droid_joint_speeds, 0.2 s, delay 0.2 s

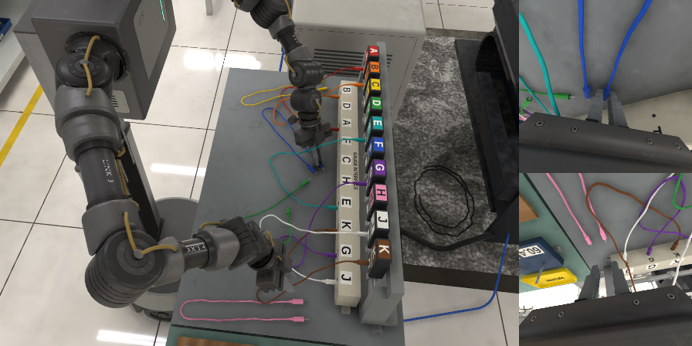R joints 73 68 -108 109 -32 -33 116, 507 -435 137, 50 0 -87, 0 100 0, 22. L joints 58 17 -96 70 -32 -18 74, 575 39 18, 29 -41 -86, 81 58 0, 11. Torso joints 929. Base. Camera 473 -879 1178, -6 59 -81, 99 11 1

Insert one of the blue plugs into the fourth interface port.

[0.00, 0.00, 0.00, 0.00, 0.00, 0.00, 0.00, 0.80, 0.15, 0.35, 0.14, 0.71, -0.30, -0.24, 0.27, 1.00, 0.000, 0.000, 0.000, 0.00]
